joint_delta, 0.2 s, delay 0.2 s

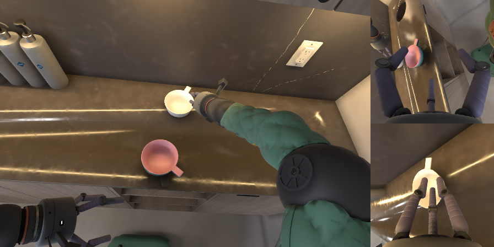R joints 13 37 30 71 97 12 62, 747 -215 94, 70 29 -66, 18 -96 -23, 23. L joints 1 -5 41 133 96 30 -9, 319 -5 178, 23 -75 -62, -96 -8 -26, 102. Torso joints 427. Camera 274 -126 706, 50 -8 -86, 3 -99 11

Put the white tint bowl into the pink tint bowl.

R504561512430516503480500 L500499500501500500500500
